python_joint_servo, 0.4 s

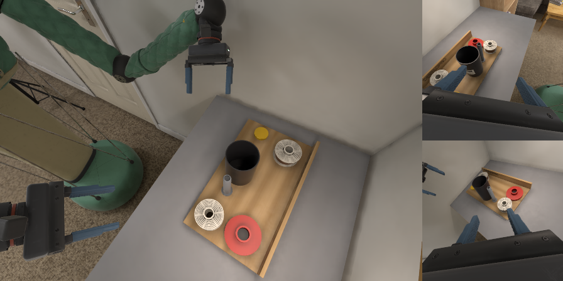R joints 27 40 -16 121 -125 74 10, 774 -250 325, 62 47 -63, 52 -84 -12, 62. L joints 36 7 -2 93 -120 105 -65, 867 128 277, 14 -77 -62, -98 -3 -17, 110. Torso joints 791. Camera 1011 -261 719, -18 45 -88, 96 26 -6
right.servo_j([0.474, 0.705, -0.280, 2.111, -2.180, 1.300, 0.179])
right.gripper.move(0.062)
left.servo_j([0.631, 0.115, -0.030, 1.624, -2.089, 1.827, -1.136])
left.gripper.move(0.110)
torso.move(0.791)

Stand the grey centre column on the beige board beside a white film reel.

right.servo_j([0.613, 0.600, -0.418, 1.876, -2.073, 1.256, -0.125])
right.gripper.move(0.049)
left.servo_j([0.630, 0.115, -0.030, 1.626, -2.089, 1.827, -1.136])
